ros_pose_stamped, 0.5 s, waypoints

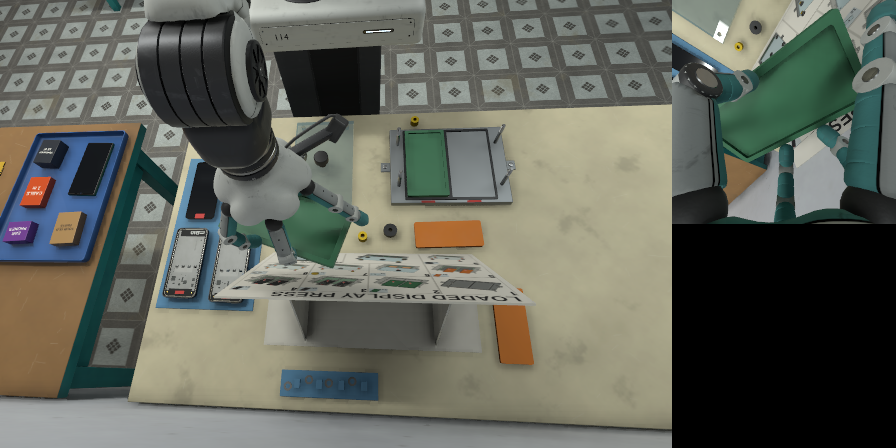R 567 0 305, 1 -1 -100, 95 -33 1, 79, tips 0 -50 147, 100 -33 140, 25 39 146, -25 39 146, -100 -32 140. Base. Camera 759 119 739, -39 -10 -92, -3 99 -10
pose: {position: {x: 0.5666, y: -0.0002, z: 0.3050}, orientation: {x: 0.814, y: 0.580, z: 0.000, w: 0.006}}
gripper: {position: 0.0794}
thumb: {thumb_x: 0.0000, thumb_y: -0.0501, thumb_z: 0.1466}
index: {index_x: 0.0996, index_y: -0.0325, index_z: 0.1402}
middle: {middle_x: 0.0250, middle_y: 0.0394, middle_z: 0.1463}
ring: {ring_x: -0.0247, ring_y: 0.0392, ring_z: 0.1463}
little: {little_x: -0.0996, little_y: -0.0325, little_z: 0.1402}
base: {forward: 0.0000, left: 0.0000, turn_left: 0.000}

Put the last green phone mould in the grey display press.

pose: {position: {x: 0.4492, y: 0.1487, z: 0.2719}, orientation: {x: 0.941, y: 0.338, z: -0.003, w: 0.002}}
gripper: {position: 0.0644}
thumb: {thumb_x: 0.0000, thumb_y: -0.0353, thumb_z: 0.1427}
index: {index_x: 0.0995, index_y: -0.0324, index_z: 0.1407}
middle: {middle_x: 0.0205, middle_y: 0.0288, middle_z: 0.1440}
ring: {ring_x: -0.0206, ring_y: 0.0279, ring_z: 0.1435}
little: {little_x: -0.0995, little_y: -0.0324, little_z: 0.1407}
base: {forward: 0.0000, left: 0.0001, turn_left: 0.000}
